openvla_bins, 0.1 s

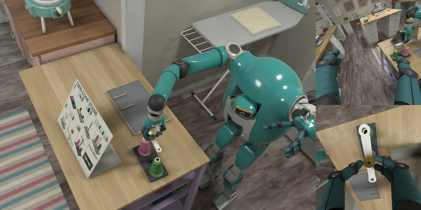R -22 143 1436, -7 65 76, -93 22 -28, 24, tips 0 -21 145, 12 21 147, -12 20 147. L 434 125 1124, -89 45 2, -25 -53 81, 126, tips 0 75 145, 12 -74 147, -12 -74 147. Base. Camera 2207, 7 -66 -75

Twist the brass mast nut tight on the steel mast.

128 128 128 127 135 136 11 128 130 128 128 129 128 128 127 128 128 128 128 128 128 128 255 128 128 128 128 128 128 128 128 128 128 128 128
